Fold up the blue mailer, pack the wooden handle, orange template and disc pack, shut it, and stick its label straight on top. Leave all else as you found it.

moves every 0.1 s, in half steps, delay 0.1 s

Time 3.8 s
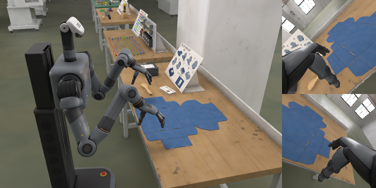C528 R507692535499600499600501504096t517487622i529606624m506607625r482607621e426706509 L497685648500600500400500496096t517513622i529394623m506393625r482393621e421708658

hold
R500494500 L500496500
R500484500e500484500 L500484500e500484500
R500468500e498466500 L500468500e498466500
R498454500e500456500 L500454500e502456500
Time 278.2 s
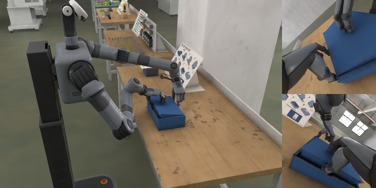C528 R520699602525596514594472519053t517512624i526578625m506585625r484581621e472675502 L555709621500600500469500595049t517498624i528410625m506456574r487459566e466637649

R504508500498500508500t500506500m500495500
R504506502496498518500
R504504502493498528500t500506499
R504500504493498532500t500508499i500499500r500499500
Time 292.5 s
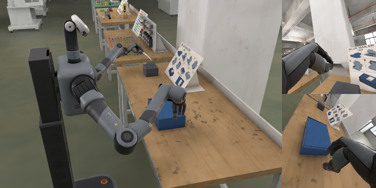C528 R544691552499600503533497594036t517520623i526573625m506573624r485574621e478666465 L499672773583553517466573440000t517461623i524450624m506456568r487459561e413679672

L511500454500500504500
L522498408498500508500
L529498387498500510500
L529494389498502508500t501497499i500503499e505552434
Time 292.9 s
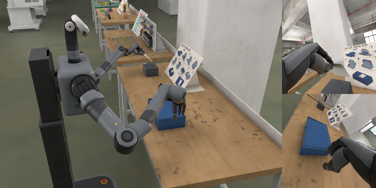C528 R544691552499600503533497594036t517520623i526573625m506573624r485574621e478666465 L502672761581556517464571439000t516461623i524450624m506456568r487459561e410685667

L528496391498502508500t502496499i500504499r500500499
L528498393498500510500m500500499
L526496393498500510500t502495499i500505498m500499498r500499498
L526496393498500508500t502493498i500506497m500500497r500499498
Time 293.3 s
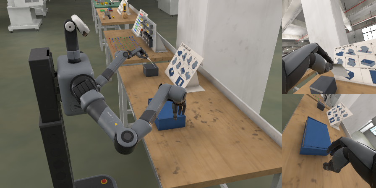C528 R544691552499600503533497594036t517520623i526573625m506573624r485574621e478666465 L508672737577562516459567438000t517462623i524450625m506456568r487459560e412696652

L526496393498500508500i500505498m500500497r500499498e509522440
L528498391498502510500m500500498r500499498e489518458
L528498391498502510500i499506498m500499498e472512479
L526498391498500510500e466508491
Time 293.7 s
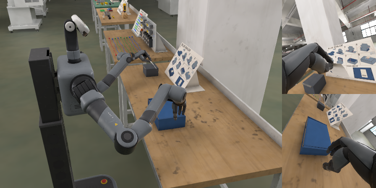C528 R544691552499600503533497594036t517520623i526573625m506573624r485574621e478666465 L513671714572567515454563438000t517461623i524450624m506456565r486457558e414701639

L526498391498500510500e478506490
L528498393496502510500e490504492
L528498393496502510500e494500498
L526498395498502508500e502500496
